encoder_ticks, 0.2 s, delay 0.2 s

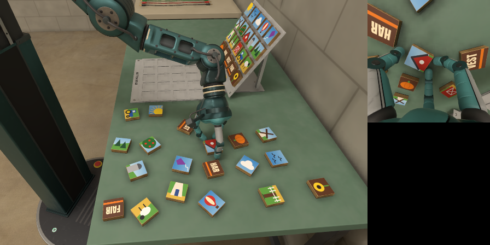R joints -13 33 39 -45 -67 -88, 558 36 836, 2 -3 -100, -47 88 -3, 53, tips 0 -65 153, 17 10 153, -17 10 153. Torso joints 811. Base. Camera 603 -464 1378, -19 70 -69, 96 27 1
1896,2422,2495,1541,1285,1041,53,0,-65,153,17,10,153,-17,10,153,811,0,0,2048

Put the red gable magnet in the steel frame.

1896,2423,2493,1540,1286,1043,49,0,-58,154,17,9,153,-17,9,153,811,0,0,2048
